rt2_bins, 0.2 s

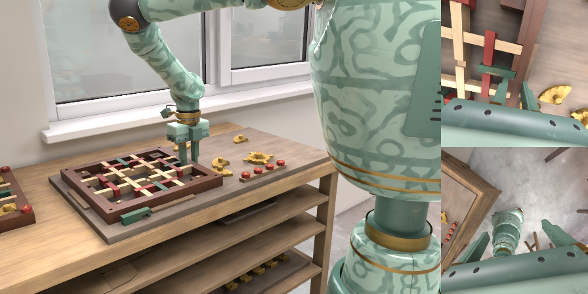R 345 -167 305, 0 0 -100, 0 -100 0, 110. L 295 462 43, -2 1 -100, 64 -77 -2, 26. Base. Camera -699 349 438, 94 2 -33, 2 -100 -1

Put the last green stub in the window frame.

0 128 128 128 128 128 128 0 125 129 128 129 128 128 167 128 128 128
